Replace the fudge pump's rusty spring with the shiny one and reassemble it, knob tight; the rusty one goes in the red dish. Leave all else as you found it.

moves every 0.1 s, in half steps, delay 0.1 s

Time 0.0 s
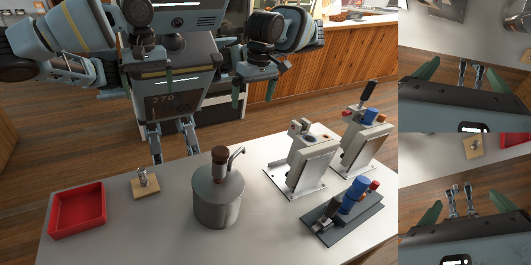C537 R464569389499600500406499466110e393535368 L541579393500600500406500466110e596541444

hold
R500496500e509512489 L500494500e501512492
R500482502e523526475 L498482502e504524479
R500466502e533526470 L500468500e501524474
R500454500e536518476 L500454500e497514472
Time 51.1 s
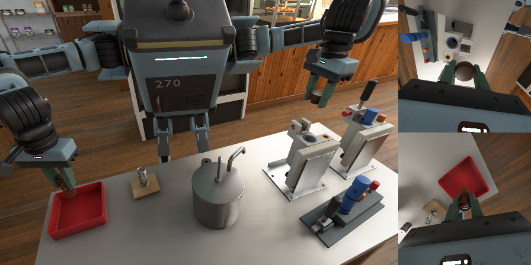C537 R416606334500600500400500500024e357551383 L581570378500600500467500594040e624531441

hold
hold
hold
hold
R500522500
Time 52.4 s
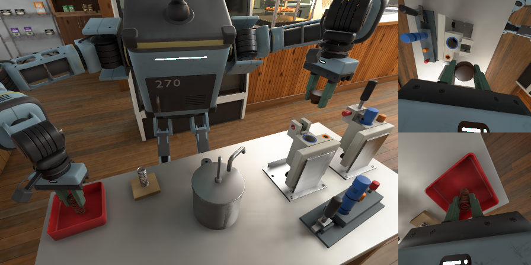C537 R416624334500600500400500500024e357558382 L581569378500600500467500594040e624531441

R500502500500500500518
hold
hold
hold
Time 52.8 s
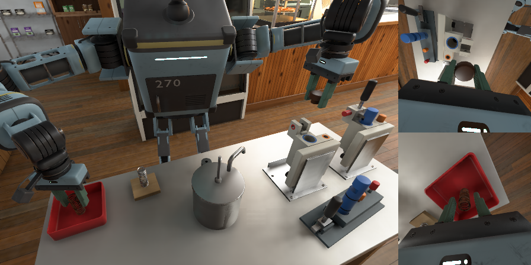C537 R416624334500600500400500500042e357558382 L581570378500600500467500594040e624531441

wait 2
R500480500
R500462500
R500448500
R502442502e498474500
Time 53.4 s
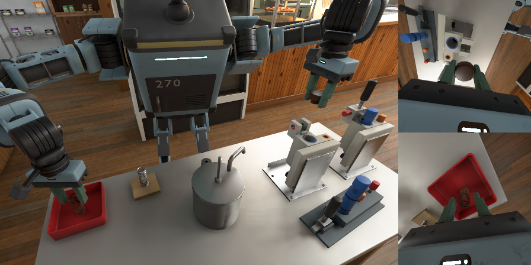C537 R416620334500600500400500500042e357557383 L581570378500600500467500594040e624531441

R519438510
R539440522502500500504
R564458535
R584476545
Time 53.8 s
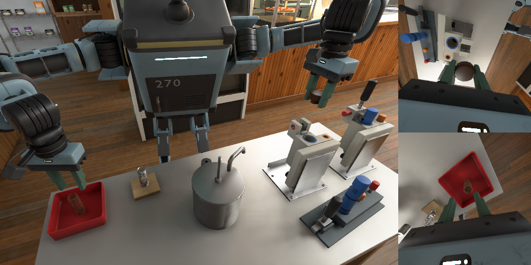C537 R420607336500600500400500500046e358552381 L581569378500600500467500594040e624531441

R594488552
R596492552500500500504e551492454
R594500552e557492453
R590506550e563498455
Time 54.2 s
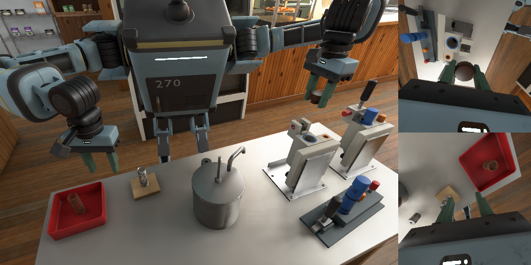C537 R439603346500600500400500500050e367550373 L581570378500600500467500594040e624531440

R573512540
R551514528
R528510515
hold
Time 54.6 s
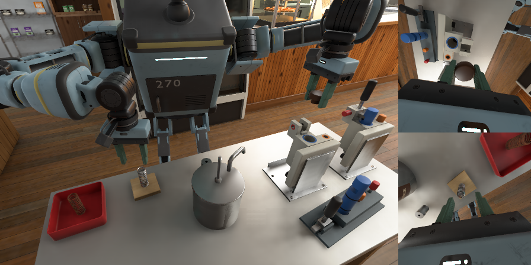C537 R454605355499600500400499500050e379551364 L581570378500600500467500594040e624531440

hold
hold
R500500500
R500504500
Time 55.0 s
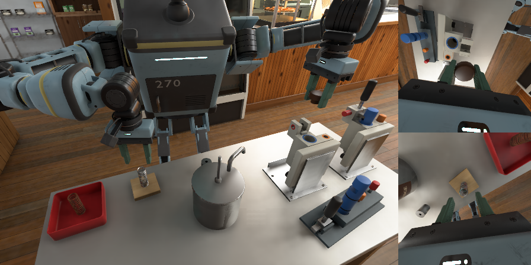C537 R457606356500600500400500500050e380551364 L581570378500600500467500594040e624531440

R500520500
R500536500500500500496
R500548498
R502552498500500500494
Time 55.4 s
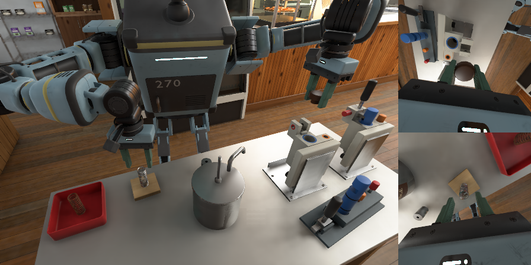C537 R457611356500600500400500500046e380553364 L581570378500600500467500594040e624531440

R502548500
R500540500
R500524500
hold
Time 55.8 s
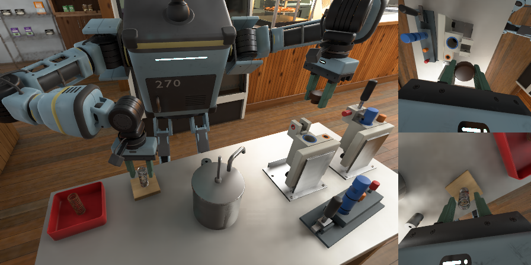C537 R457621356500600500400500500044e381559364 L581570378500600500467500594040e624531440

R500500500
R500500500500500500471
hold
hold
hold
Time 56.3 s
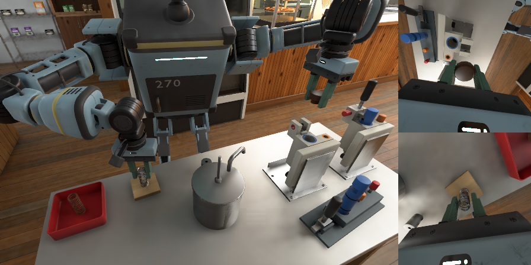C537 R457621356500600500400500500025e381559364 L581570378500600500467500594040e624531440

hold
hold
R500488500
R500474500
R500464500
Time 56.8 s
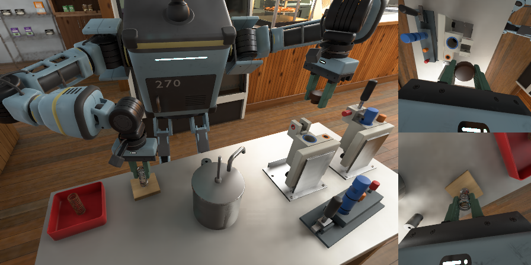C537 R457621356500600500400500500024e381559364 L581570378500600500467500594040e624531440

R500460500e500472498
R506444497
R512424497
R516408496
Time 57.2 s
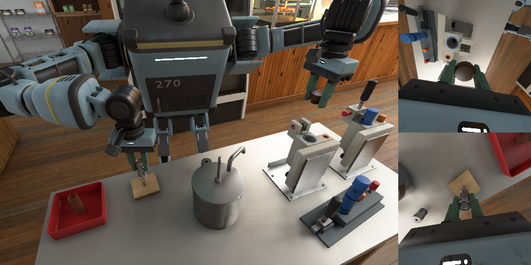C537 R457611355500600500400500500024e381553364 L581570378500600500467500594040e624531440

R515400494
R517398494
R523400493e525446493
R535406488e541446489
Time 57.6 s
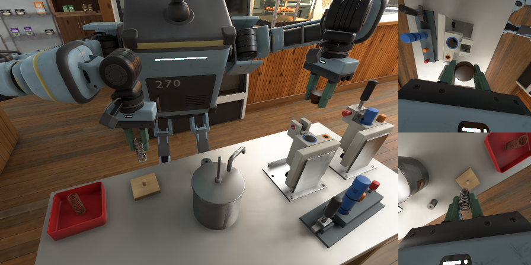C537 R461590354500600500400500500024e385544362 L581569378500600500467500594040e624531440

R548414483e553452488
R566428479e573460484
R579442473e585464484
R589466468e589472488
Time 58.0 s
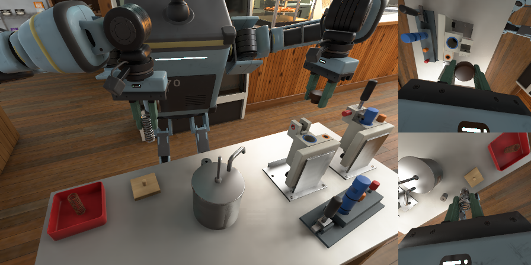C537 R469572351500600500400500500024e397533359 L581569378500600500467500594040e624531441

R595480465500500498500e590466496
R597490465e597466501
R597494465e597478505
R597500465
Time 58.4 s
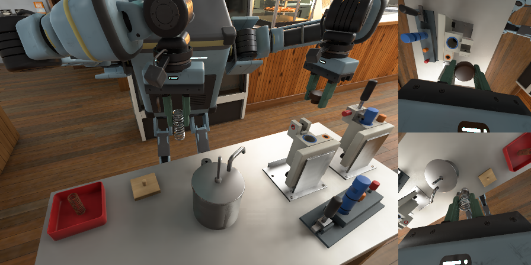C537 R491565343500600501400500500024e418526358 L581569378500600500467500594040e624531440

R593504465
R568516474
R539528486
R513522492
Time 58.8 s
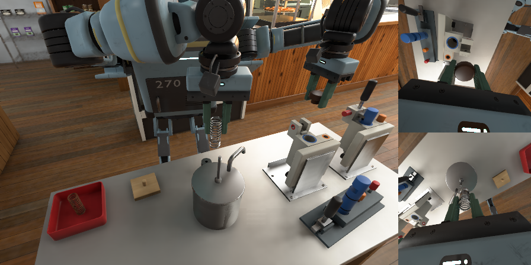C537 R509565337500600501400500500024e438526360 L581570378500600500467500594040e624531440

hold
hold
R500500500
R502504500
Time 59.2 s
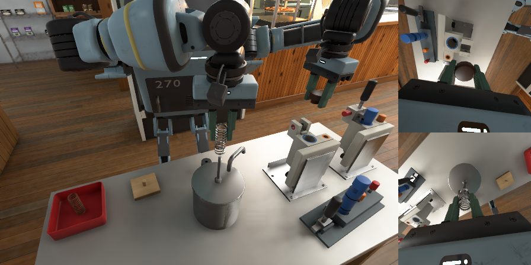C537 R512569336500600500400500500024e440527360 L581569378500600500467500594040e624531440

R502522500
R500542500
R500554498
R500556498
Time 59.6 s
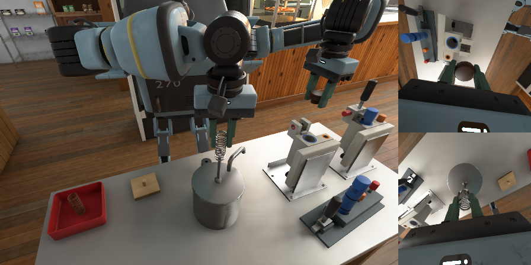C537 R512575336500600500400500500024e439530359 L581570378500600500467500594040e624532440

R500560500
R500558498
R500548500
R500536500
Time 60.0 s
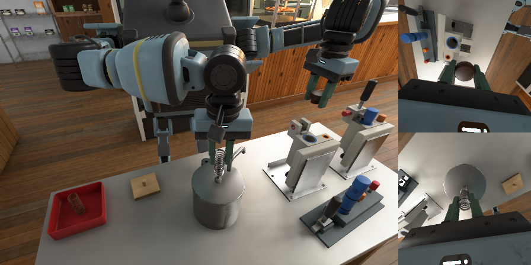C537 R512588336500600500400500500024e438536357 L581570378500600500467500594040e624532440

R500526500
R500522500
R500514500
hold
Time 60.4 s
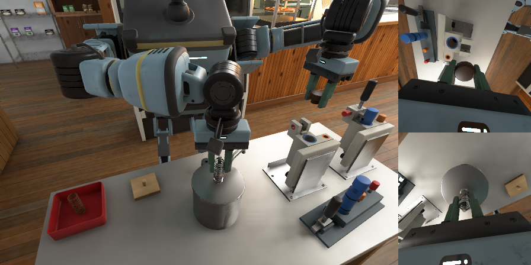C537 R512593336500600500400500500024e438540357 L581569378500600500467500594040e624532440

hold
R500502500500500500520
hold
R500500500
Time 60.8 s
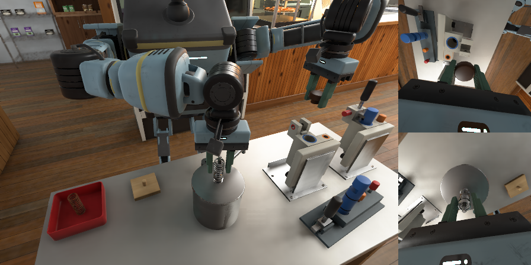C537 R512593336500600500400500500032e438540357 L581570378500600500467500594040e624532440

hold
hold
hold
R500480500
R500460500
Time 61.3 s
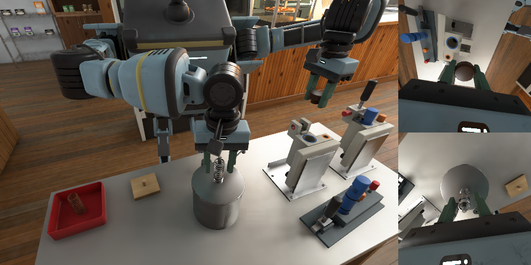C537 R512593336500600500400500500044e438540357 L581570378500600500467500594040e624532440

R500446500
R498442504500500500514
R497446525
R493460549
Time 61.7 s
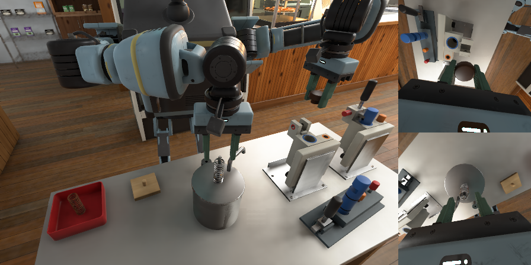C537 R512581336501600500400501500055e438535358 L581570378500600500467500594040e624531440

R487486578e476480499
R483512597e472488497
R483538599e477504494
R486558588e485522492
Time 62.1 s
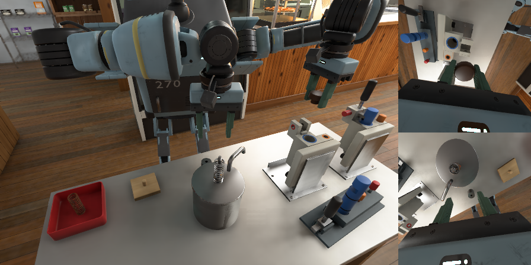C537 R509580354500600499400500500058e433531358 L581570378500600500467500594040e624532440

R490578572
R490596555
R494600539
R495600529
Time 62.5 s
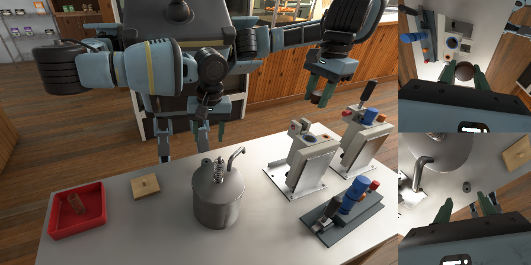C537 R507598368501600499400501500058e431538356 L581570378500600500467500594040e624531440

R496586521
R498562514
R499532506
R500510502
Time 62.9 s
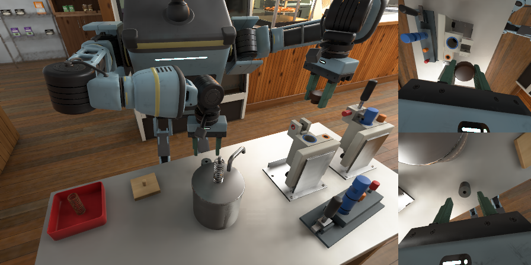C537 R506614373500600500400500500058e432548355 L581569378500600500467500594040e624531440

hold
hold
R500518500
R500538500500500502496
R500550498e506522501
